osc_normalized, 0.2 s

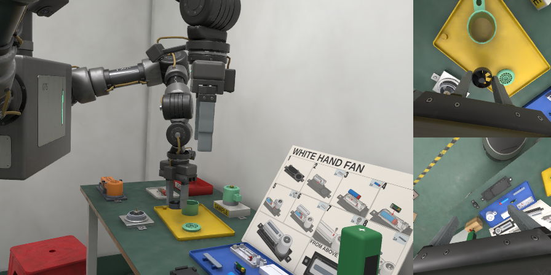R 496 -394 331, 0 0 -100, 0 100 0, 110. L 462 104 66, 0 0 -100, 74 -67 0, 44. Camera 454 -1014 414, 8 99 -13, 100 -7 6

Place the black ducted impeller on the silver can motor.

[0.000, 0.000, 0.000, 0.000, 0.000, 0.000, -1.00, -0.138, -0.006, 0.116, 0.000, 0.000, 0.000, 0.39]
